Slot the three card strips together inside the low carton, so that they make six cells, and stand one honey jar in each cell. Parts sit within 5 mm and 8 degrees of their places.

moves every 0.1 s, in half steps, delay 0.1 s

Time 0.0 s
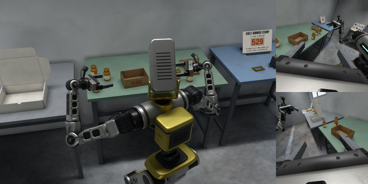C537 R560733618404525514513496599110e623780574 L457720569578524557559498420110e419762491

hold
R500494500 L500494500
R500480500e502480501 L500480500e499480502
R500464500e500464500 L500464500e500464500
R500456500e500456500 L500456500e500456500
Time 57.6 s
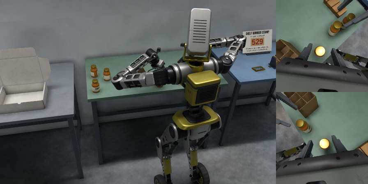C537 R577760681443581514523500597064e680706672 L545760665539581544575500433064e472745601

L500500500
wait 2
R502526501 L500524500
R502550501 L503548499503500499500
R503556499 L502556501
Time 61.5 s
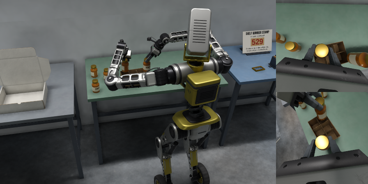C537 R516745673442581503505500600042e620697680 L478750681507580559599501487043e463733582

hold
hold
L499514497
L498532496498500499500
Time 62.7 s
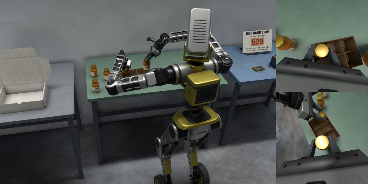C537 R516745673442581503505500600042e620697680 L477771680507581559599500487043e463738577

L500510500
L501502498
hold
hold
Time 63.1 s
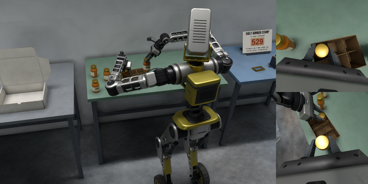C537 R516745673442581503505500600042e620697680 L477773680507580559599500487043e464739577

R487498498499498502500 L500502500500500500510
R473498497 L500498500500500500508
R470500495500498500500 L500474500
R476500496 L494448501500498500513
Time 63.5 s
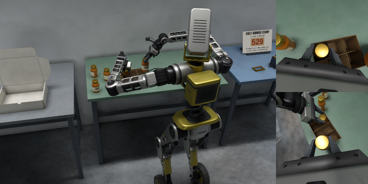C537 R512745672441581502503500600042e618698680 L477773680507581559599500487051e464739577

R487498498500498500500 L472440506503490499500
L444448509503482499500
L416468512503474499500
L398486517506468499500
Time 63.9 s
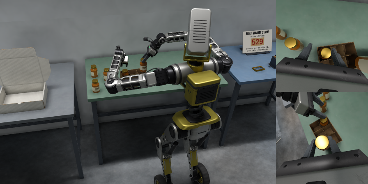C537 R510745672441581501502500600042e614699679 L469761681502580561600500496065e463736578

R500498500 L393496518507464500500
L399496515506466502500
L417496513506472502500
L440498508504480501500
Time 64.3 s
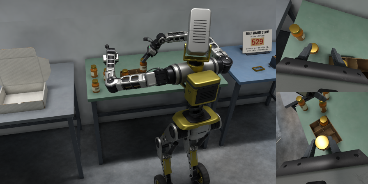C537 R510745672441581501503500600042e614699679 L447760685487577562598500521065e463736581

L466498504502488501500
L487498501
hold
hold
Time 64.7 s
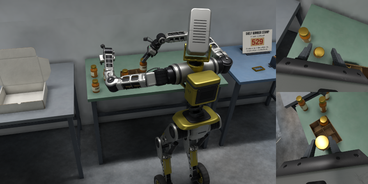C537 R510745672441581501503500600042e614699679 L440759685482576562596500528065e463736583

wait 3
R500522500 L500526500
R501544503502500501500 L497550501
R501550503 L497558501
R502538501 L497550501
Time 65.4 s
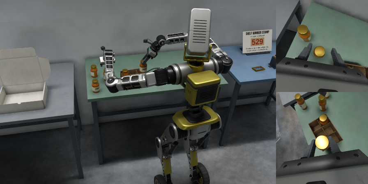C537 R510750672441581502503500600042e614701679 L440765685482576562596500528065e464738582

R501536498 L500540500
R501538498 L500530500
R501550498e494518501 L500516500
R500558500e494522501 L500504500500500500467
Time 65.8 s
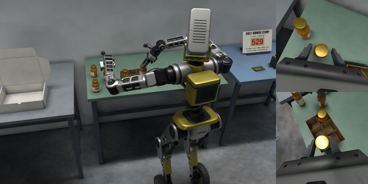C537 R510759672441581502503500600042e614705680 L440774685482576562596500528065e464740581

R500552500e494524501
R502540501e493516500
R503528499e497512501 L500500500
R501522498
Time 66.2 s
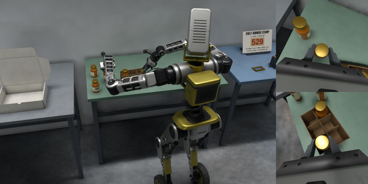C537 R510770672441581502503500600042e612710680 L440775686482576562596500528043e464741581

hold
R500502500
hold
hold
R500504500500500500510 L500472500
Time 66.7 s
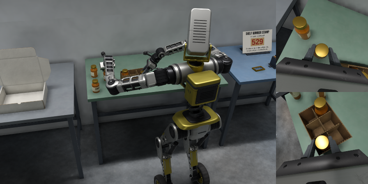C537 R510773672441581502503500600042e612711680 L440775686482576562596500528043e464741581

R500498500500500500508 L500442500
R500472500 L503412499
R504446501500500500512 L510404495
R529440502 L525404488502498501500
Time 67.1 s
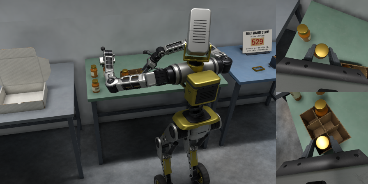C537 R510769672441580501503500600056e612710680 L441762685482576562596500528043e464737582

R558450507 L542416480
R584470507 L564438468
R598488507500502500500 L581462460500498500500
R604498508 L590484454
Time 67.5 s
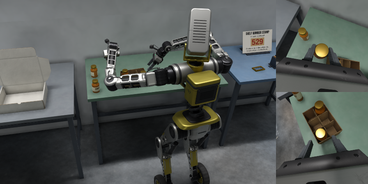C537 R524761674441581502503500600064e624704683 L451746680481576562596500529043e462732580

R606500509e600488501 L593494453500498500500
R607500508 L593500453
R607500508499502497500 L588500457501498498500
R607502508 L572500463
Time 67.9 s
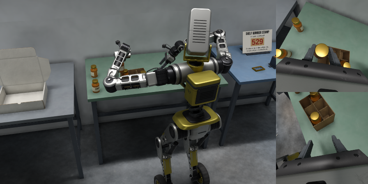C537 R546760676441580503504500600064e647702683 L471745670480576562595500531043e461730573

R606500509 L551500473498498499500
R606500509500502500500 L529500485
R606500509e608510448 L512500496500500500500
R607500508 Le499494497
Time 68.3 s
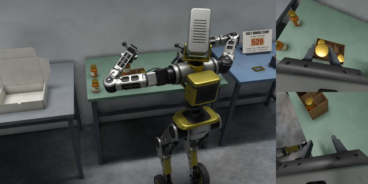C537 R569760678441581504506499600064e670704677 L481745665479576561595500532043e461730572

R606500509
R604502508
R598502507498502499500
R579500506
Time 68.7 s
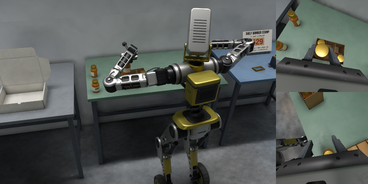C537 R592760680441580504506499600064e692709663 L481745666480576561595500532043e461729572

R561500506
R534502506
R512502503
R502500501
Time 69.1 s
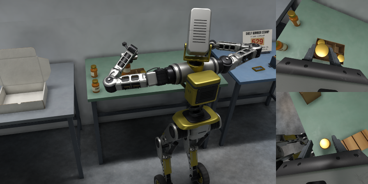C537 R603760681441581504506500600064e702713651 L481745665479576561595500532043e461729572

hold
hold
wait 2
R502526501 L502522497
R502550501 L505544496
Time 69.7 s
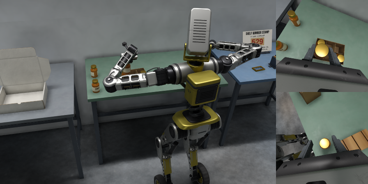C537 R603760682441581504507500600064e702713651 L481745666479576562595500532043e461729572

R502556501 L504548498
R501550503 L501540498
R502542501 L499536497
R501530498 L501540498
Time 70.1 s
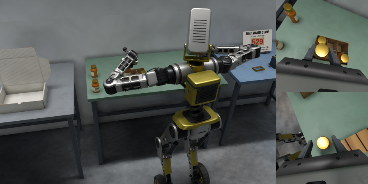C537 R603772682441581504506500600064e701715652 L481756665479576561595500532043e462730568

R500516500 L500550500
R500506500501500498467 L500558500
L501552498
L501538498
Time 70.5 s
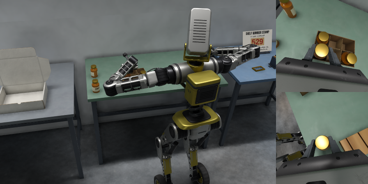C537 R603775682442581504507499600043e701716653 L481767665479576561595500532043e462732566

L501528498
L500522500
L500512500
L501502498
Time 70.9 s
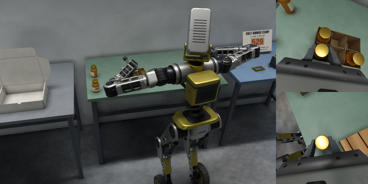C537 R603775682442581504507499600043e701716653 L481773665479576562595500532043e462734566

hold
hold
R500468500 L501502498500500500510
R500436500 L501502498500500500508
R496412502
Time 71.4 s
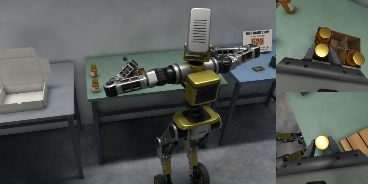C537 R603773682442581504507500600043e701715653 L481773665479576562595500532053e463734565

R487402501 L500496500
R465406503e477464528 L499472502
R440420504e458454549 L494446498500500500514
R416444507500502500500e439450565 L469440492498496499500
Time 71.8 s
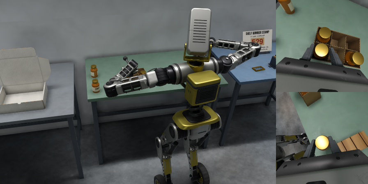C537 R599753682442581504506500600043e699711655 L481771665479576562595500532051e462733566

R400468507e420454572 L442450483498492499500
R392486508e409460570 L417470474498490499500
R390494507501502503500e403464561 L401488469498488499500
R390498507 L395498467498488499500
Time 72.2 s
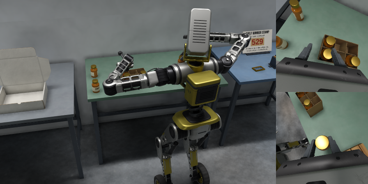C537 R579745683442582504507500600043e682701669 L470761662477577560593500537065e462725560

R390500507502502501500 L395500467498486499500
R389498509 L395498467498486499500
R391498510 L395498467497486501500
R392498508e391486517 L398498467497488501500
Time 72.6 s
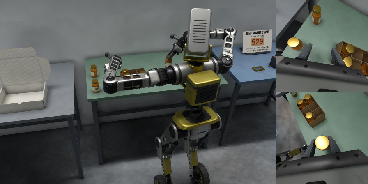C537 R555745684442581505508499600043e659695679 L447760654472578556589499546065e463715551

R389498509502502501500e391492510 L404498468498488499500
R389498509e391500503 L419498474500490500500
R392500508e392508497 L441498481499492502500
R395498510500502500500 L468498491
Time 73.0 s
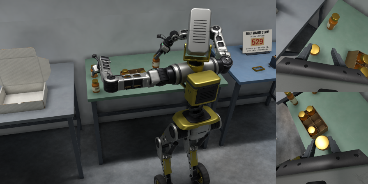C537 R531745686442581506509499600043e635694682 L427760648468578553585499553065e464713549

R400496511 L489498498500498500500
R416498507501502503500 L498500499
R439498506
R468498505
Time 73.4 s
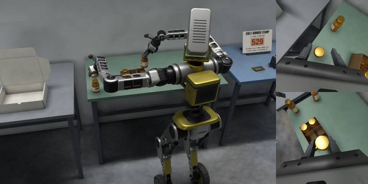C537 R510745686443582506510500599043e614697678 L423760646466579552584500555065e464713549

R490498505
hold
R501498503
hold
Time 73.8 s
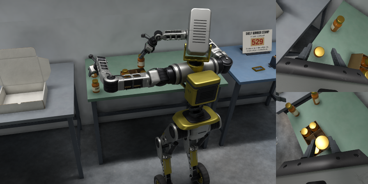C537 R506745687442581507510499599043e610698677 L423760646466579552584500555065e464713549

hold
hold
R499522502 L498524499
R497546505 L498548499
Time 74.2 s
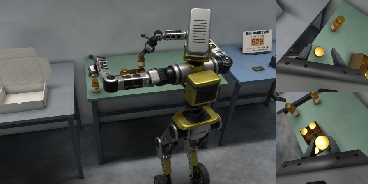C537 R505746687442581507510499599043e610699677 L423760646466578552584500555065e464713549

R498550503 L498558499
R499538502 L500550500
R503536499 L500540500
R500538500 L500530500
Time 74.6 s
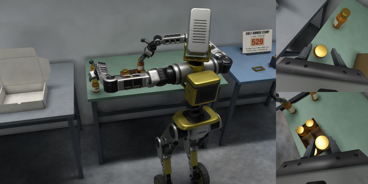C537 R505756688442581507510499599043e609703677 L423771646466579552584500555065e464715550

R502552501 L500518500
R500558500 L500506500500500500467
R502552501
R500540500
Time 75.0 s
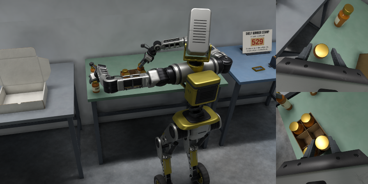C537 R505767688442581507510499599043e608709678 L422775646466579552584500555050e464716551

R500530500
R501522498
R501510498
R500502500
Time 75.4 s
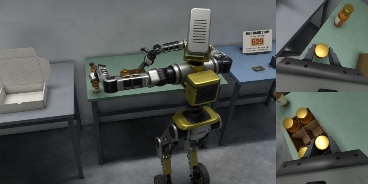C537 R505773688442581507511499599043e607713678 L422775646466579552584500555043e464716551

hold
hold
R500504500501500498510 L500472500
R500504500501500498508 L500442500
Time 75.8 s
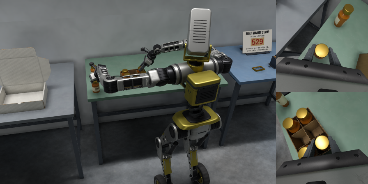C537 R505773688442581507511499599044e607713678 L423775646466579551584500555043e464716551

L502416501
R501494498 L508406503
R501470498 L523406513500504500500
R506442502500502500514 L541418525500508500500
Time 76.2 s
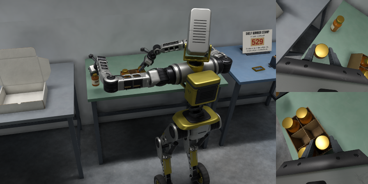C537 R505773688442581507510499599051e607713678 L424757647466579551584500555043e464713550

R528432504499508502500e533448507 L562440536502512501500
R555436507501514503500e559438512 L579460544502514501500
R583450511501520503500e579438514 L589478551500514500500
R598466514499524504500e592442510 L592492553500516500500e492538549
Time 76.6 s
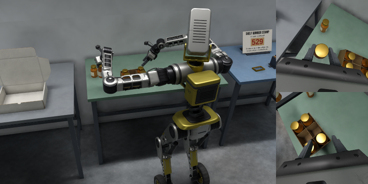C537 R513759689442580512518499598065e614703679 L438745655471579554588500547043e463718554

R606472514501524506500e598450504 L592498553501516498500
R607472512502524504500e598458497 L593498551503516499500
R606472514501526503500e596466491 L593498551500516500500
R601474513499526504500e590474487 L591500550500516500500
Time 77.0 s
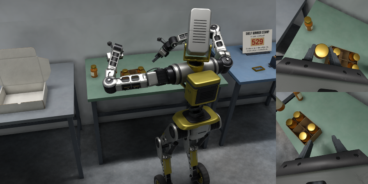C537 R536753692442578523536499593065e635691681 L458745666478579558593500536043e461726566

R583480511501520503500 L591498550500516500500
R562486507499514502500 L591498550503516499500
R533494505500508500500 L590498549503516499500
R511498502500504500500 L585500546500516500500
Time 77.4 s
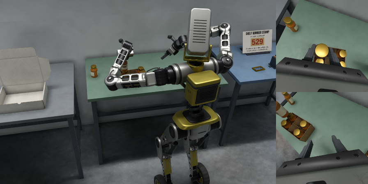C537 R552749694444577531548500588065e652688678 L477745678485578560597500525043e462733582

L569498538500514500500
L551498528501510498500
L529498514
hold
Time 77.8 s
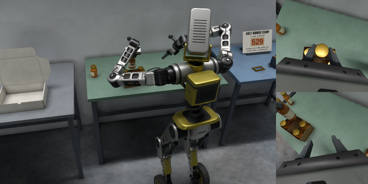C537 R552748695444577531549500587065e653687678 L491745685490579561599499516043e466736595

hold
hold
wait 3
L504522498499500502500
L508544495
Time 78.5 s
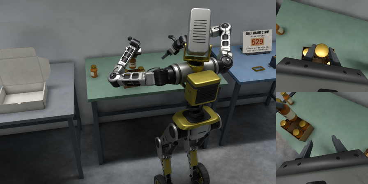C537 R552749695444577531549500587065e653687678 L491745685491578561599499516043e466736596

L507548497
L501540498
L501538498
L501538498
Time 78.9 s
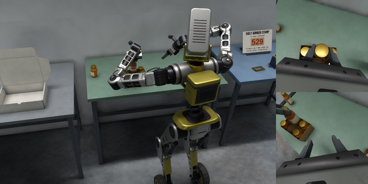C537 R552749695444577531549500587065e653687678 L492755685490579561599500516043e467740593

L500548500
L498558499
L499554497
L501540498
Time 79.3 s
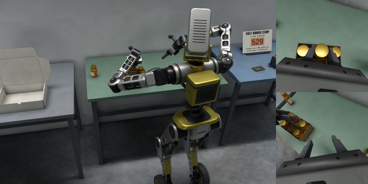C537 R552749695444577531549500587065e653687678 L492766685490579561599500516043e467744590

L500528500
L502522501
L500512500
L501502498
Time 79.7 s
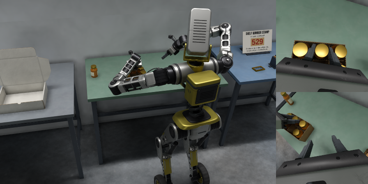C537 R552749695444577531549500587065e653687678 L492773685490579561599500516043e468746588

hold
hold
L500502500499500502510
L500502500499500502508
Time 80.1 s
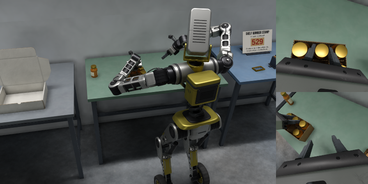C537 R552749695444577531549500587065e653687678 L492773685490579561599500516043e468746588

hold
hold
L500496500
L500472500
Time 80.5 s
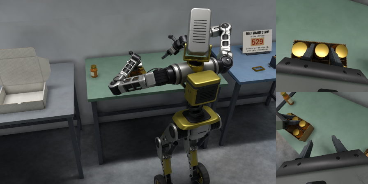C537 R552749695444577531549500587065e653687678 L492773685489579561599501516051e468746588

L497448501500500500514
L476442504500498500500
L449450509503496499500
L422468514504494501500
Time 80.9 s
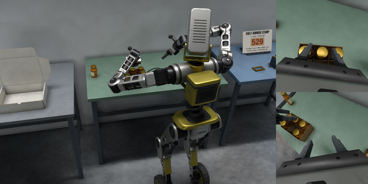C537 R552749695444577531549500587065e653687678 L488763686489579561598501517065e467743589

L404486516504492501500
L396498516504492501500
L395500518504492501500
L398498517505492503500
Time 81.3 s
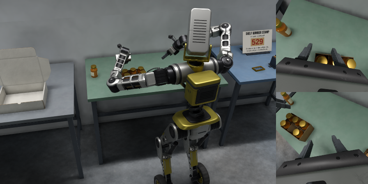C537 R552749695444577531549500587065e653687678 L468761689485577563597500522065e465740586

L398496517505492503500
L398498517506494502500
L398498517506494502500
L398498517503492502500
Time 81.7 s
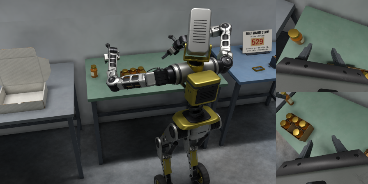C537 R552748695444577531549500587065e653687678 L446760692481574565596500527065e465739587

L400496518503492502500
L403498518506492502500
L405498517506492502500
L422498514503494502500
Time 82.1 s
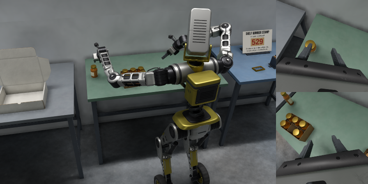C537 R552748695444577532549500587065e653687678 L424760696477572566594500533065e466737595

L445498512503496502500
L470498506
hold
hold
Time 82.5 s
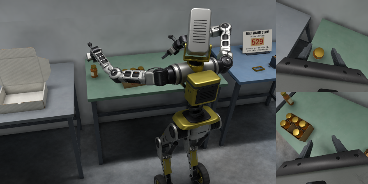C537 R552749695444577532549500587065e653687678 L414760697475570567594500535065e468733603

hold
hold
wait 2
L497526501500498500500
L496550502
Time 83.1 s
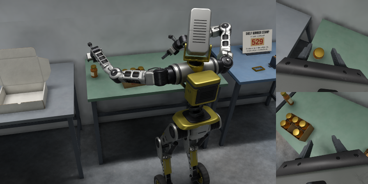C537 R552749695444577531549500587065e653687678 L414759697475570567594500535065e468733603

R500500500 L496558502
L497548501
L498540499
L500530500
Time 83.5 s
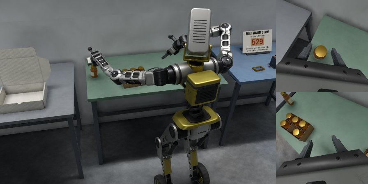C537 R552749695444577531549500587065e653687678 L413770698474570566593500536065e470737603

L500518500
hold
hold
L500500500500500500467
